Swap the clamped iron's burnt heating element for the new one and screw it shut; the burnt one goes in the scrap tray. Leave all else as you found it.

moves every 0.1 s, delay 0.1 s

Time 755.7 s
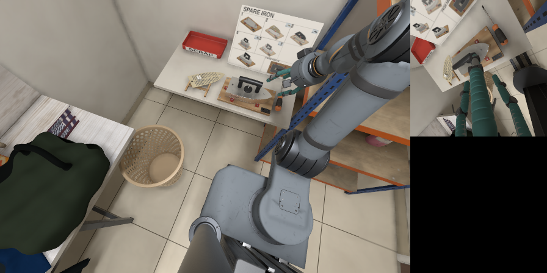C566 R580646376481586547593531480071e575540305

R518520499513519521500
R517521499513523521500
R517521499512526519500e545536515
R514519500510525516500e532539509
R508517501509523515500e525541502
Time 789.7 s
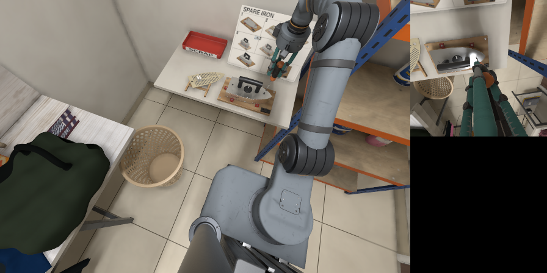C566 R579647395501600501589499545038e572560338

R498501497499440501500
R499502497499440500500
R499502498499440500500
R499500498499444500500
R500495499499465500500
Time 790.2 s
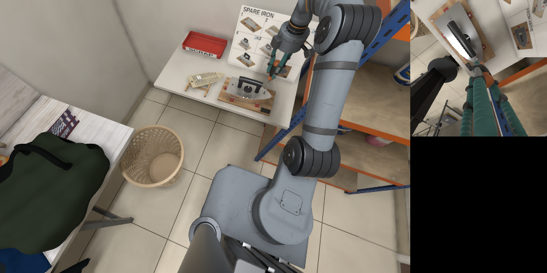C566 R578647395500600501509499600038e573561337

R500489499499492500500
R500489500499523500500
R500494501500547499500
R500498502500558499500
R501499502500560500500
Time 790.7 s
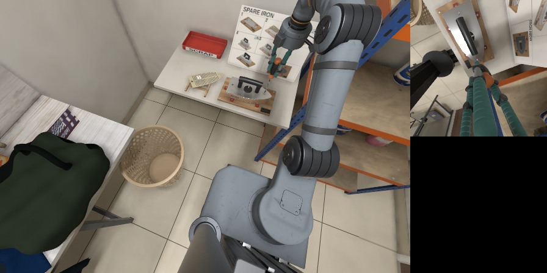C566 R579643395500600500525500597038e572560337

R501498501500560500500
R501498500500560500500
R501498500500560499500
R501498500500559499500
R501498499500559499500
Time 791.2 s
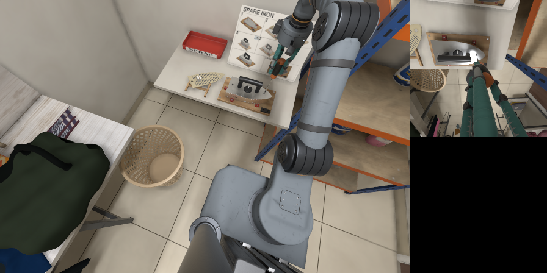C566 R579643395500600500595500530038e571560338

R501498498500560500500
R501498498500560500500
R501498498500560499500
R500498498500560499500
R499498498500560499500
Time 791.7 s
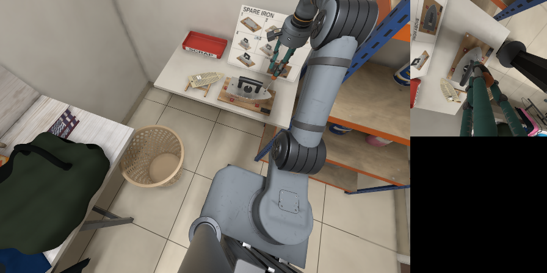C566 R579642394500600500560500420038e568558337

R499498498500560499500
R499498498500560499500
R499498499500560500500
R498498499500560500500
R498498499500559499500
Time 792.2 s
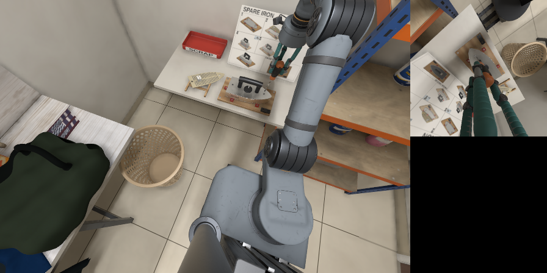C566 R579641393500600500464500407038e566557337

R498498499499559499500
R497498499499560500500
R497498499500556500500
R499499500500535499500
R500499500500513499500
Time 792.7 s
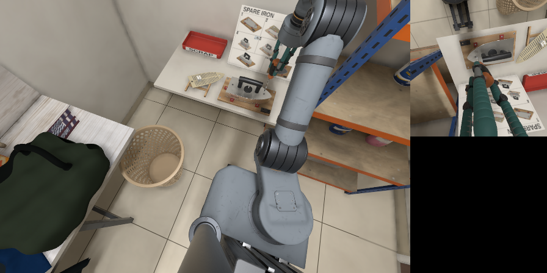C566 R578640393500600500401500489038e562557337

R500500500500502500500
hold
hold
hold
hold
R503509502
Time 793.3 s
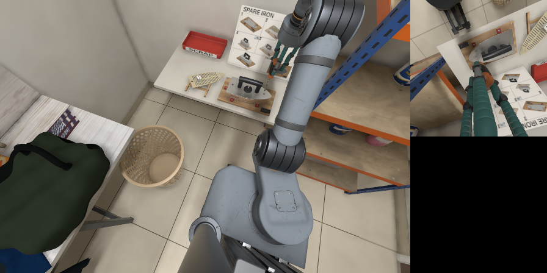C566 R578640393500600500400500500038e562557337

R506518504
R505517503
R502510501
R499506499
R499505499500496500500
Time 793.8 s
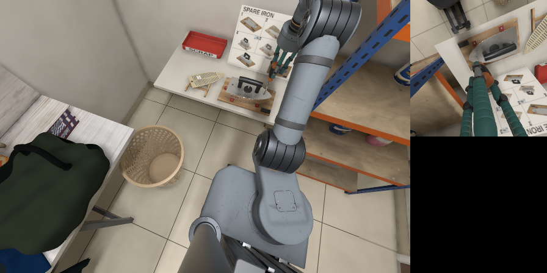C566 R579646394500600500400500500038e563560338

R500503500500475500500
R501503500500453500500
R502503501500442501500
R502502501500439501500
R501502501500439500500
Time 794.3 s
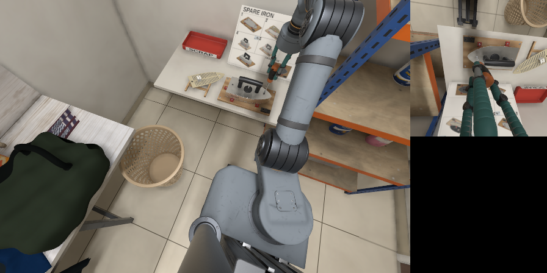C566 R580647394500600500416500446038e564559339

R500502502500440500500
R500502502500440501500
R500502502500439501500
R499502501500439501500
R499502501500439501500
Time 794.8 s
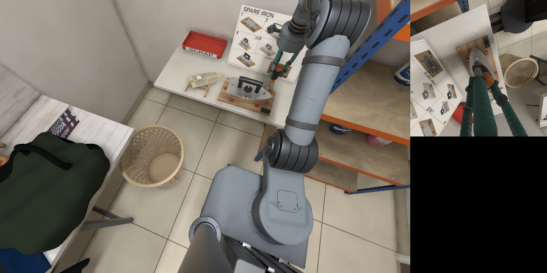C566 R580647395501600500524500403038e567559339

R498502501500439501500
R498502501499440501500
R498502500499440501500
R498502500499439501500
R498502499499439501500
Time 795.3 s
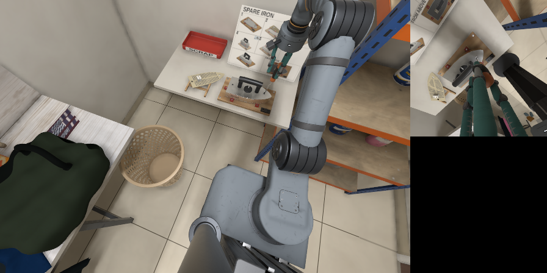C566 R580647395501600500595499468038e569560339

R498502499499440501500
R498502498499440501500
R498502498499439501500
R499502497499439501500
R499502497499440501500
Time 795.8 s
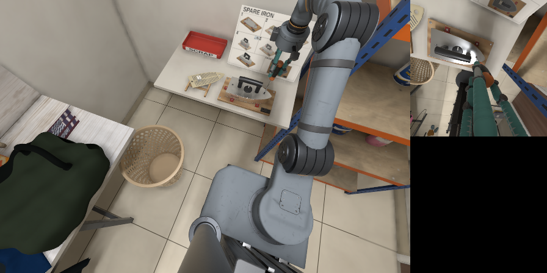C566 R579647395500600501569499572038e571560338

R499502497499440500500
R499501498499443500500
R500495498498464500500
R500490499499491500500
R500490500500523500500
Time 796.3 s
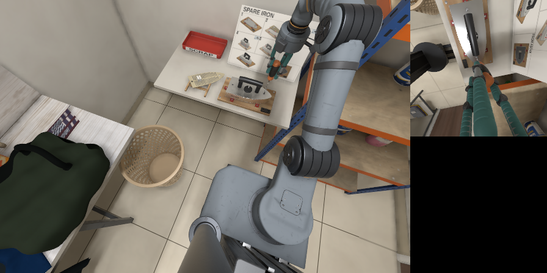C566 R578646394500600500479500598038e572560337

R500494500500547500500
R500497501499558499500
R500498502499560499500
R500499501500560500500
R500498500501560500500
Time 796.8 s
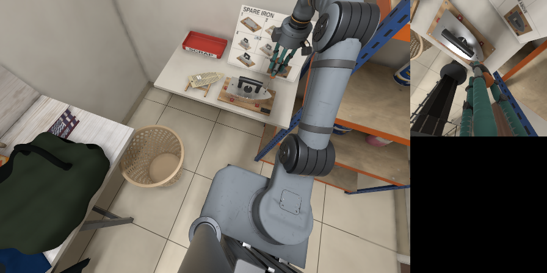C566 R579643395500600499564500576038e571559337

R501497500500560499500
R501498500500559499500
R501499500500559500500
R500498500500560500500
R501497499500560500500
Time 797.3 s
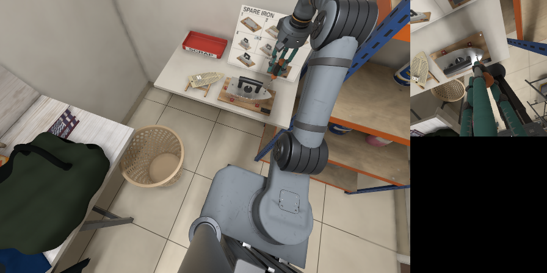C566 R579642395500600500599500487038e569559337

R501498499500560499500e499498498
R500498499500560499500
R500498498500560500500
R500498498500560500500
R499498499500560499500
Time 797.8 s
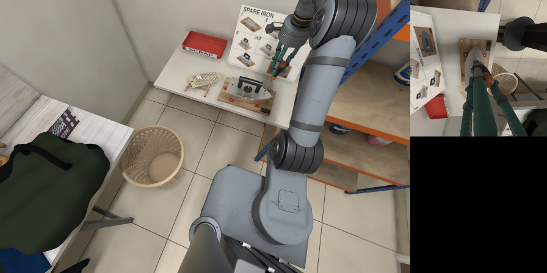C566 R579641394500600500530500405038e568558337

R499498499499560499500
R499498498500559500500
R499498498500560500500
R499497498500560499500
R498498499499560499500
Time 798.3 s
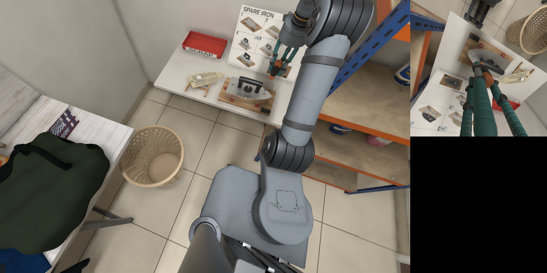C566 R579640393499600500420500440038e564557337

R498498500499556500500
R499499500500535500500
hold
hold
R500500500500500500500
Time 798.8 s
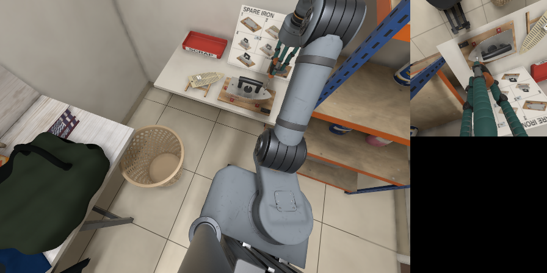C566 R578639393500600500400500500038e562557337

hold
hold
R500499500
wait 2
R502506501
R505516503
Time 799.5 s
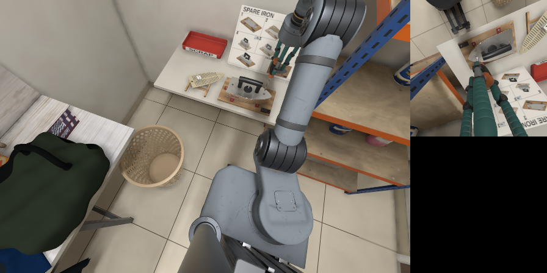C566 R578639393500600500400500500038e562557337

R504518502
R502512501
R500506499
R499505499
R500504500500484500500
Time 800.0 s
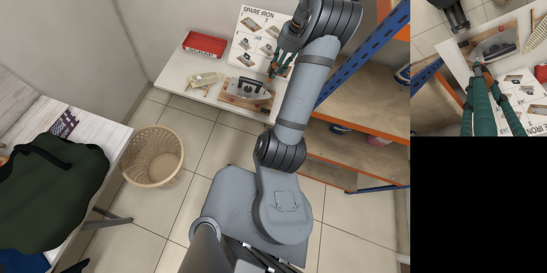C566 R580646394500600500400500500038e563559338

R501503501500460500500
R502502501500445500500
R502502501500440500500
R501502501500439500500
R501502501500440500500
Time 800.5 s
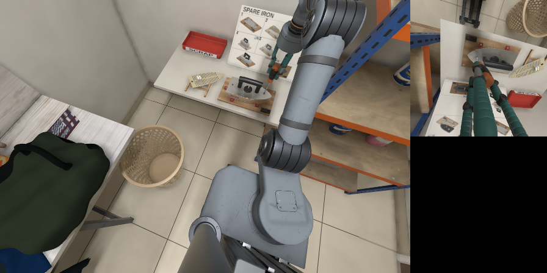C566 R580647394500600500432500426038e566559339

R501502501500440500500
R500502501500439501500
R500502502500439501500
R499502502500440500500
R499502501500440500500
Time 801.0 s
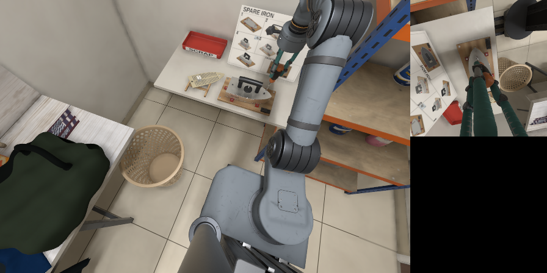C566 R580647395500600500526500403038e568559339

R499502501500439501500
R499502501499439501500
R498502500499439500500
R498502499500439500500
R498502499500440501500
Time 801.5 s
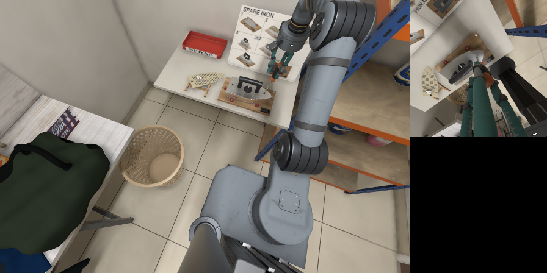C566 R579647395500600500598500482038e570560339

R499502499499440501500
R498502499499439500500
R498502498499439500500
R499502498499440500500
R500502497499440501500
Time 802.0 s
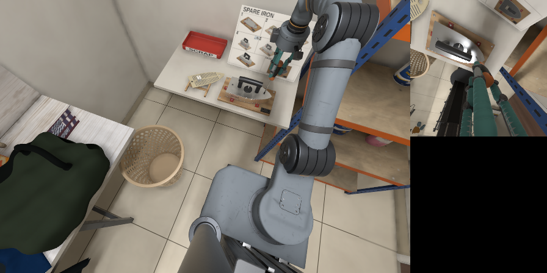C566 R579647395500600501559499581038e571560338

R500502497499439500500
R500497498499455500500
R500491499499479500500
R500489500499510500500
R500493500500539499500
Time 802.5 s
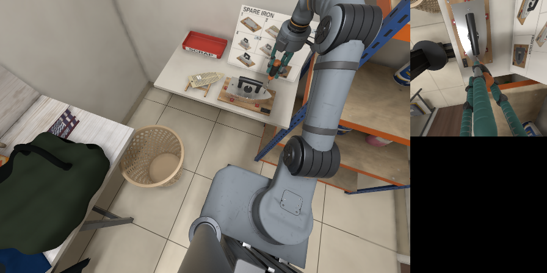C566 R579645394500600500478500598038e573560337

R500496501500555499500
R499498501500559500500
R500498502500560500500
R500498501500560500500
R500498501500560500500
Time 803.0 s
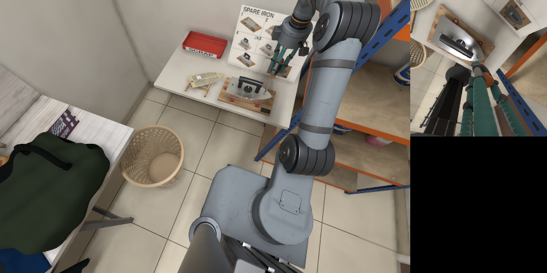C566 R579643395500600500566500575038e571559337

R501498500500560499500
R501498500500560499500
R501498500500560500500
R501498499500560500500
R501498499500560499500
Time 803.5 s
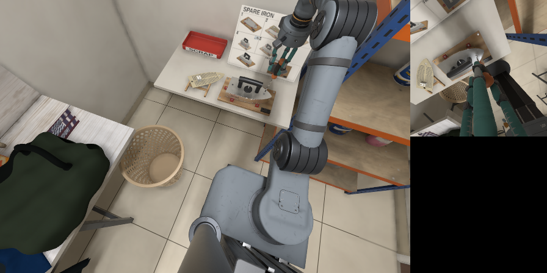C566 R579642395499600500593500462038e569559338

R501498499500559499500
R500498498500559499500
R500498498500560500500
R500498498500560500500
R500498498500560499500
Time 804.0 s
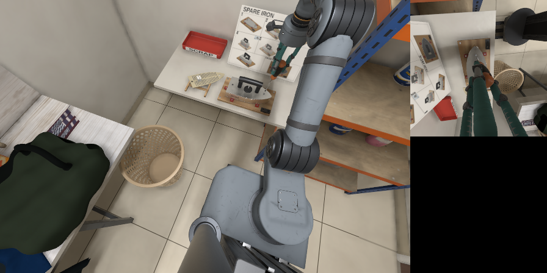C566 R579641394500600500518500402038e567558337

R499498498499560499500
R498498498499560500500
R498498499500560500500
R498498499500560499500
R498498499499559499500
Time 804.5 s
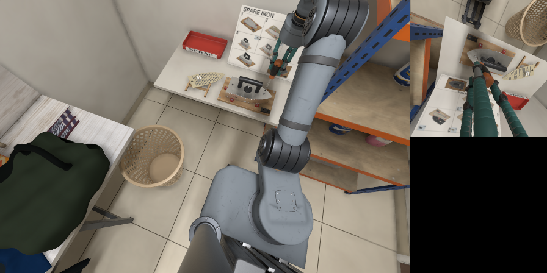C566 R579640393499600500413500451038e563557337

R498498499499544499500
R499499500500521500500
R501500500
hold
hold
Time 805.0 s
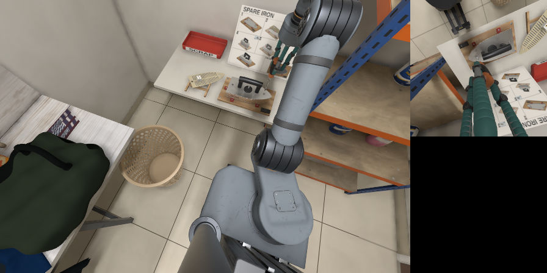C566 R578639393500600500400500501038e561558337

hold
hold
R502509502
R505519504
R503517503
R501509500
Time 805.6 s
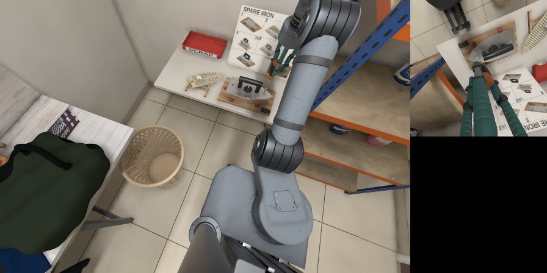C566 R579643394500600500400500500038e562559339

R499505499
R500505499500496500500
R500504500500475500500
R501502500500453500500
R501502500500443500500
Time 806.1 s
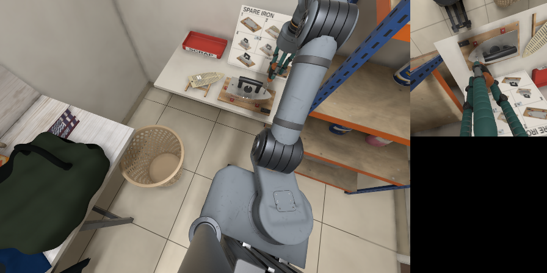C566 R580647394500600500403500476038e563560339

R501502501500441501500
R501502501500440501500
R501502501500440501500
R500502501500440500500
R500502501500440500500
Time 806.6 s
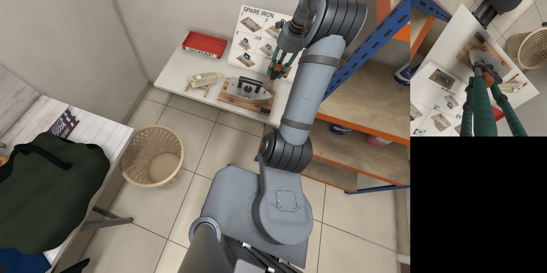C566 R580647394500600500478500403038e566559339

R500502501500440501500
R500502501499440501500
R499502501499441501500
R499502500500441501500
R498502500500440501500
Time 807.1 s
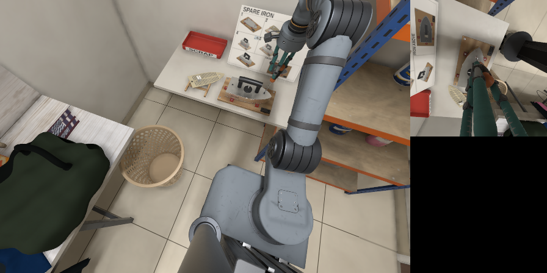C566 R580647395500600500570500428038e568559339

R498502500500440501500
R498502500499440500500
R499502499499440500500
R499502499499440501500
R499502498499440501500
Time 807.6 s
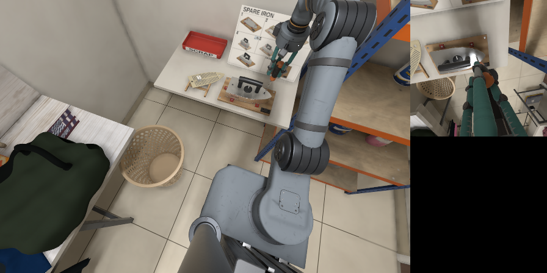C566 R579646395501600501595499531038e570560338

R499502498499440500500
R499502498499440500500
R500501498499441500500
R501501498499441500500
R501501498499440500500
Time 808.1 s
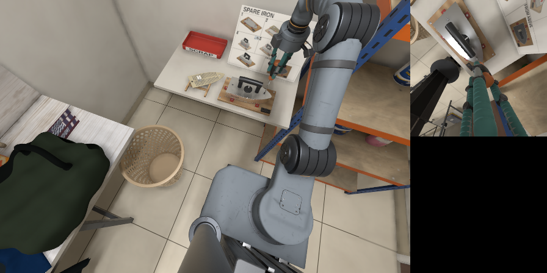C566 R579646395500600501515499599038e572560337

R501501498499445500500
R501501498500466500500
R501501499500488500500
hold
R500501500499500499500
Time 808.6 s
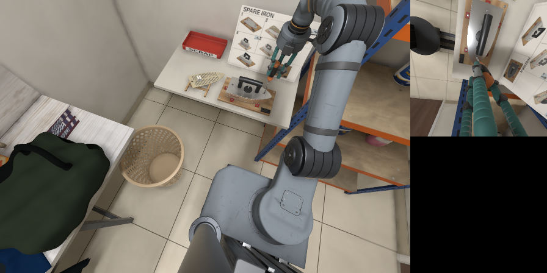C566 R579646394499600501443499582038e573560337

hold
hold
hold
hold
hold
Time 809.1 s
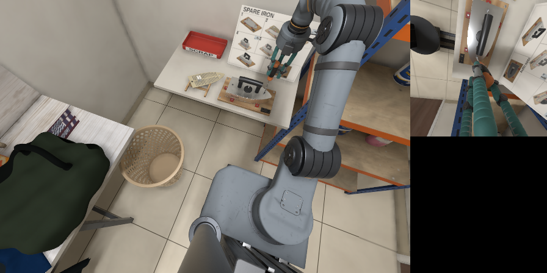C566 R579646394500600501443499582038e573560337

hold
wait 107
R500495500500499500500
R500487500500501500500
R498478498500516500500
R496475494500534500500
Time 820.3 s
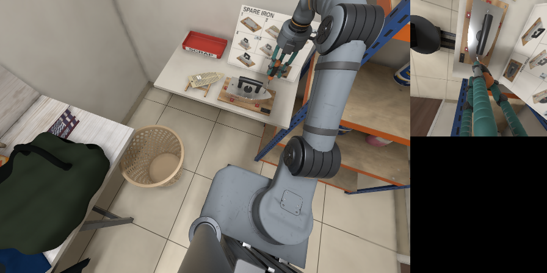C566 R579643394500600500446500584038e572559335

R494477489499546500500
R492482485499551500500
R489488484499554499500
R485492484499555500500
R482495490499555500500
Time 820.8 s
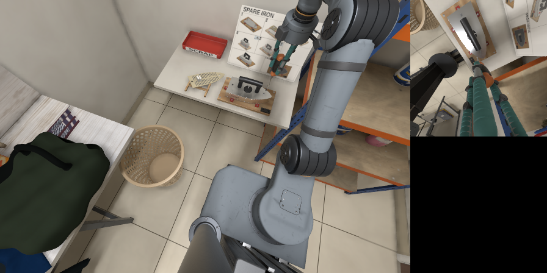C566 R574633387500600500532500595038e568551328

R480497497500555500500
R479499503500555499500
R480500506500555500500
R480500508500555500500
R481500508500555500500
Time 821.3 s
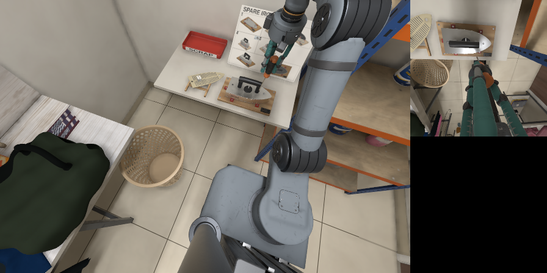C566 R565632387500600500595500531038e562550329

R481501508500554500500
R481500507500554500500
R481500507500555499500
R481500507500555499500
R480500507500555499500
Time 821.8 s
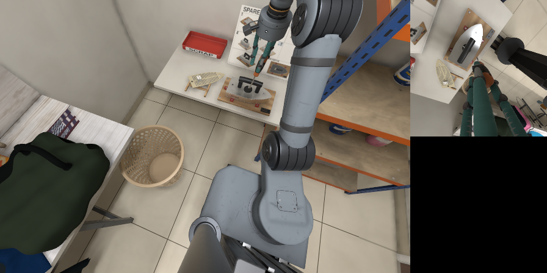C566 R554632391500600499576500435038e553552333

R480500507500555499500
R479501507501555499500
R479501508501555499500
R479502509500555500500
R480504511500555500500
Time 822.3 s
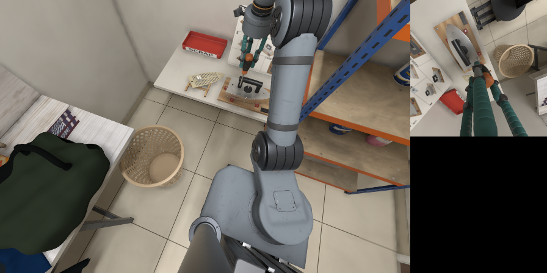C566 R543633395500600500483500401038e544555337

R484509515500554500500
R488513517501553499500
R494515517500546499500
R498513515500535500500
R501508509501519500500
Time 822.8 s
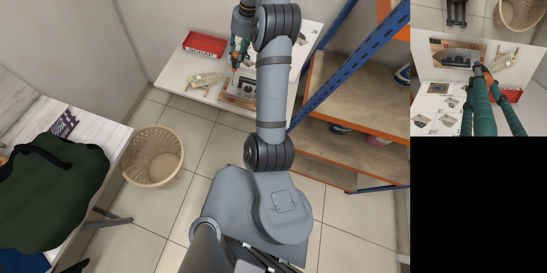C566 R536639404500600499407500464038e538567346

R501502502501506500500
R499499499
hold
R500500500500500500500
B501500500
